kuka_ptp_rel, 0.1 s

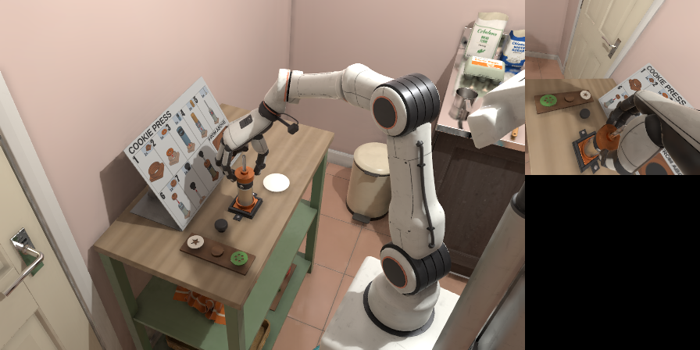R joints 28 15 104 25 66 -111, 591 -128 147, -2 1 -100, 74 68 -1, 49, tips 21 30 176, 34 101 178, 8 100 177, -14 59 81, -31 59 73. Torso joints 511. Base. Camera 28 691 1057, 38 -62 -68, -85 -52 0

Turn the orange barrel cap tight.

PTP_REL {A1 -0.83, A2 -2.15, A3 2.70, A4 1.27, A5 -5.78, A6 7.64}
GRIP(34.4)
SET_thumb({thumb_x 0.4, thumb_y -1.3, thumb_z 0.1})
SET_index({index_x 0.3, index_y 1.1, index_z 0.6})
SET_middle({middle_x 0.1, middle_y 0.9, middle_z 0.6})
SET_ring({ring_x -0.4, ring_y 1.5, ring_z -0.7})
